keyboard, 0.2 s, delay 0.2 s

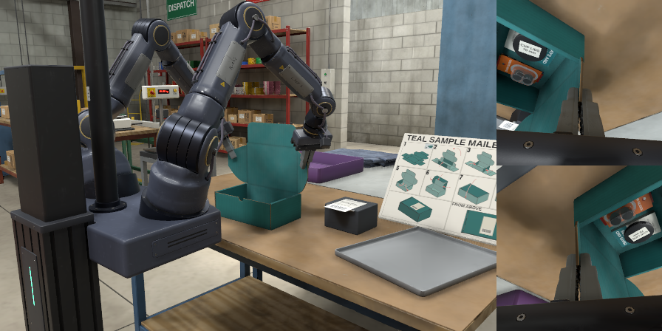R 172 255 1310, -15 88 45, -95 0 -32, 2. L -58 255 1515, 46 88 -10, 21 0 98, 2. Base. Camera 443, 0 19 98, 100 2 0

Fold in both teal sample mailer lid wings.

R> a7 s1 e8 l1 x2 L> d1 s7 q8 x2
